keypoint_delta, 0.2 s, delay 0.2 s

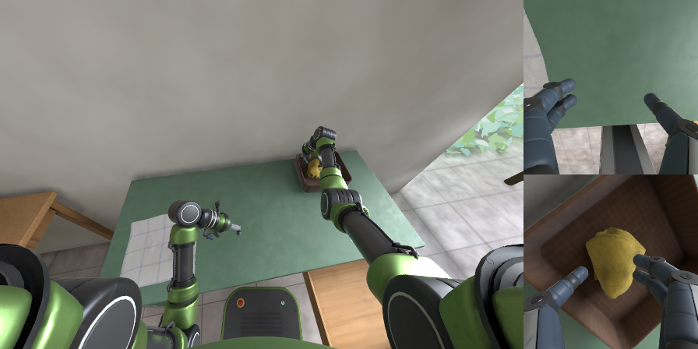R 288 735 655, 33 94 8, 87 -27 -41, 59, tips 0 -39 145, 12 37 146, -12 37 147. L -145 690 242, 3 100 6, 100 -4 5, 89, tips 0 54 145, 12 -53 146, -12 -53 146. Base. Head 0 52. Camera 1636, 0 79 61, 100 0 0

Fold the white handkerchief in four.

R532452496434495498456526516t500500500i500501500m500503500 L501500500504500500495500499t500500500i500500500m500500500 B500500500
